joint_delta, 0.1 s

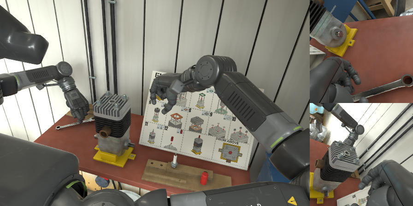R joints 120 69 -89 114 119 -55 -15, 455 -185 272, 13 23 -96, 48 84 26, 16, tips 15 25 124, 15 69 125, 7 43 74, -10 41 66, -21 40 59. L joints 92 29 -89 45 124 -91 -110, 589 213 24, 6 -4 -100, 53 85 0, 14, tips 17 -26 107, 17 -67 108, 6 -44 74, -10 -40 66, -21 -39 60. Torso joints 185. Base. Camera -108 -326 633, 82 23 -52, 30 -95 5

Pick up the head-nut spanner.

R500500500500500500500499t500500500i500500500m500500500r500500499l500500500 L494540512564502563598499t500500500i500500500m499500500r500500500l500500500 B500500500
